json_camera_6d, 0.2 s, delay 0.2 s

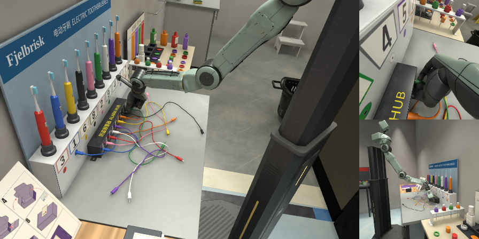R -268 -49 1384, -47 79 40, 29 -29 91, 0, tips 20 42 128, 25 66 131, 8 53 77, -13 51 68. Base. Camera 844, 11 -79 -60
{"arm": {"position": [-0.268, -0.049, 1.384], "rotation": [-0.836, -0.541, 0.092, 0.287, -0.288, 0.913], "gripper": 0.000, "thumb": [0.020, 0.042, 0.128], "index": [0.025, 0.066, 0.131], "middle": [0.008, 0.053, 0.077], "ring": [-0.013, 0.051, 0.068]}, "base": [0.000, 0.000, 0.000]}

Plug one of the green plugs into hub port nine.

{"arm": {"position": [-0.282, -0.054, 1.384], "rotation": [-0.834, -0.544, 0.093, 0.290, -0.288, 0.913], "gripper": 0.000, "thumb": [0.027, 0.069, 0.111], "index": [0.030, 0.042, 0.113], "middle": [0.008, 0.054, 0.076], "ring": [-0.013, 0.052, 0.067]}, "base": [0.000, 0.000, 0.000]}
